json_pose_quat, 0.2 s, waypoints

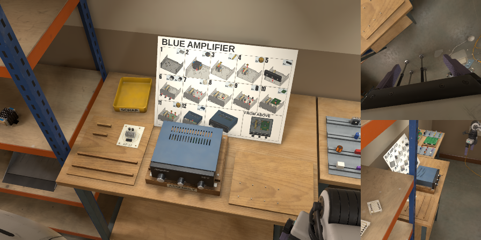R 582 -238 174, 0 0 -100, 0 -100 0, 110. Base. Camera 229 -184 961, 51 38 -77, 56 -83 -4
{"arm": {"position": [0.582, -0.238, 0.174], "rotation": [0.000, -1.000, 0.000, 0.000], "gripper": 0.110}, "base": [0.000, 0.000, 0.000]}

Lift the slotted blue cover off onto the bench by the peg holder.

{"base": [0.001, -0.001, 0.002]}
